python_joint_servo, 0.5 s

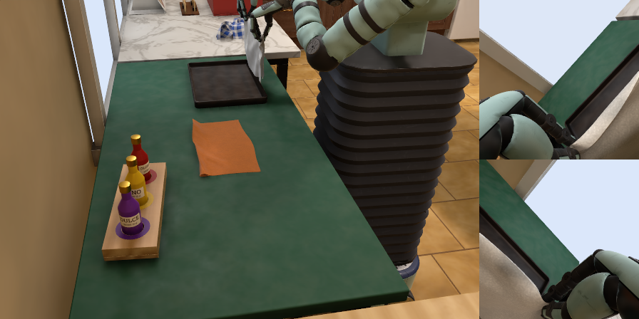R joints -5 47 8 136 68 -96 53, 369 -335 195, 8 0 -100, 99 6 8, 0, tips 12 32 105, 20 39 105, 2 39 106. L joints 45 -9 -58 102 56 -154 136, 353 -121 193, 8 1 -100, -99 -7 -8, 0, tips 13 -25 105, 19 -35 103, 3 -37 105. Torso joints 328. Base. Camera 538 1165 604, -8 -83 -55, -100 10 0
right.servo_j([-0.080, 0.820, 0.136, 2.378, 1.182, -1.672, 0.919])
right.gripper.move(0.000)
right.move_thumb(0.012, 0.032, 0.105)
right.move_index(0.020, 0.039, 0.105)
right.move_middle(0.002, 0.039, 0.106)
left.servo_j([0.781, -0.158, -1.019, 1.772, 0.971, -2.695, 2.366])
left.gripper.move(0.000)
left.move_thumb(0.013, -0.025, 0.105)
left.move_index(0.019, -0.035, 0.103)
left.move_middle(0.003, -0.037, 0.105)
torso.move(0.328)
base.move(0.000, 0.000, 0.000)

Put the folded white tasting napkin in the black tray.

right.servo_j([0.082, 0.767, -0.030, 2.143, 1.128, -1.674, 0.880])
right.move_thumb(0.015, 0.051, 0.098)
right.move_index(0.016, 0.028, 0.099)
right.move_middle(0.004, 0.032, 0.102)
left.servo_j([0.985, 0.015, -1.116, 1.612, 1.051, -2.268, 2.283])
left.move_thumb(0.014, -0.044, 0.099)
left.move_index(0.016, -0.029, 0.099)
left.move_middle(0.004, -0.032, 0.102)
